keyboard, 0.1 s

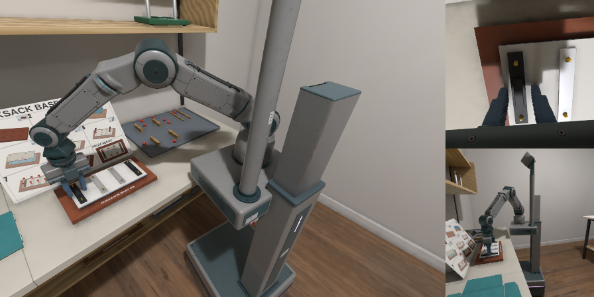R -449 540 488, 0 100 -1, 67 0 75, 31. Base. Camera 593, 5 56 83, 100 -8 0

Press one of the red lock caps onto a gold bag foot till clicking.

> d11 r4 w18 e1
